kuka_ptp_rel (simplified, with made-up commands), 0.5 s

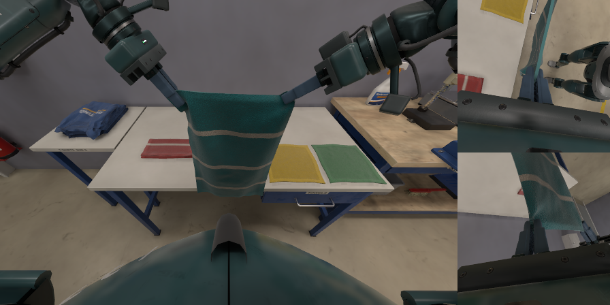R joints 83 57 -47 123 -82 78 -159, 416 -128 1291, 39 59 -71, -77 63 10, 4. L joints 100 46 -70 102 -63 88 -25, 426 111 1279, 1 -50 -87, -100 -3 0, 3. Torso joints 508. Base. Head 0 46. Camera 110 0 1437, 70 0 -72, 0 -100 0

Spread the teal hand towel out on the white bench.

R: PTP_REL {A1 -9.59, A2 5.48, A3 -3.79, A4 4.70, A5 -5.29, A6 -11.13, A7 -3.51}
R: GRIP(6.1)
L: PTP_REL {A1 -1.05, A2 -4.00, A3 -7.62, A4 2.84, A5 -9.37, A6 2.83, A7 2.94}
L: GRIP(0.0)
SET_torso({t1 -2.1})
